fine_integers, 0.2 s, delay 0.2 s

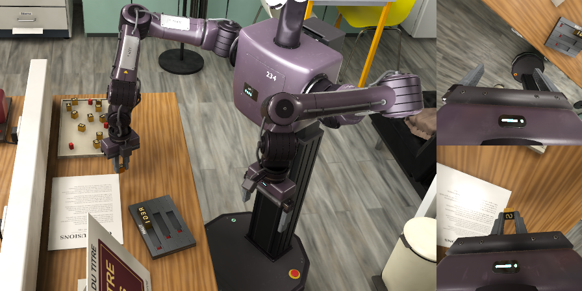R 504 -207 892, 0 0 -100, -99 10 0, 21. L 457 333 1127, 0 0 -100, 0 -100 0, 110. Base. Camera 1175 827 2029, -56 -52 -64, -74 67 10
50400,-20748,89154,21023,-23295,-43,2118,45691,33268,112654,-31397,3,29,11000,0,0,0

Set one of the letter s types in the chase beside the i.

53244,-8622,89187,20070,-24167,-33,18,45677,33335,112602,-31414,7,34,11000,-6,22,1
